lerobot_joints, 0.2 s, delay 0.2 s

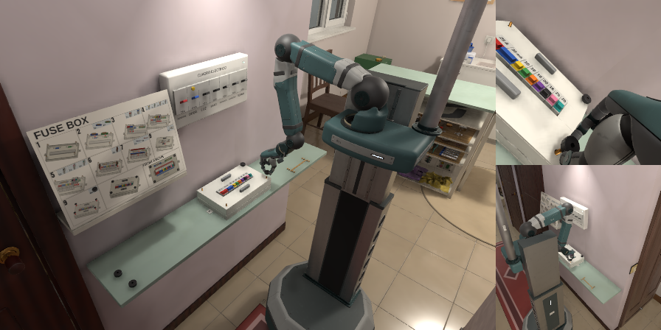R joints 91 70 129 -58 -3, 52 -370 105, -2 -3 -100, 2 -100 3, 9, tips 15 29 124, 16 62 125, 7 45 63. Torso joints 888. Base. Camera 1018 339 936, -63 -54 -56, -66 75 3
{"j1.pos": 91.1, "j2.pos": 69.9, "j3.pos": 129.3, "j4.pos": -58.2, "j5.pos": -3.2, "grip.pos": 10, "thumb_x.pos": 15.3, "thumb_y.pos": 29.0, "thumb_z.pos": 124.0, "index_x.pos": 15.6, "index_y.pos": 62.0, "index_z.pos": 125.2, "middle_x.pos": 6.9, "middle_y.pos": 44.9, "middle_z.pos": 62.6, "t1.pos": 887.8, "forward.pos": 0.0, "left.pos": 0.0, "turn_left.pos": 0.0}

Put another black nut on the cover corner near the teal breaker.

{"j1.pos": 90.8, "j2.pos": 71.9, "j3.pos": 127.7, "j4.pos": -58.6, "j5.pos": -3.6, "grip.pos": 0, "thumb_x.pos": 17.0, "thumb_y.pos": 44.4, "thumb_z.pos": 119.6, "index_x.pos": 18.1, "index_y.pos": 47.7, "index_z.pos": 120.3, "middle_x.pos": 6.9, "middle_y.pos": 45.1, "middle_z.pos": 62.7, "t1.pos": 887.8, "forward.pos": 0.0, "left.pos": 0.0, "turn_left.pos": 0.0}
